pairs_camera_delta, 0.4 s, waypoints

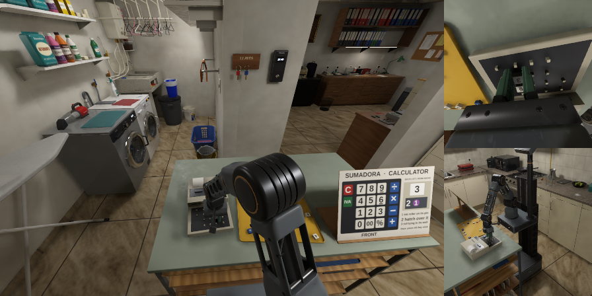R -28 310 692, 0 82 57, -99 8 -12, 18. Base. Camera 702, 0 -82 -57

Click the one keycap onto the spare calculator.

position x=+0 y=-3 z=-2 rotation rx=+0.1 ry=-0.1 rz=-0.2 grip=+15 | base forward=+0 left=+0 turn_left=+0.0
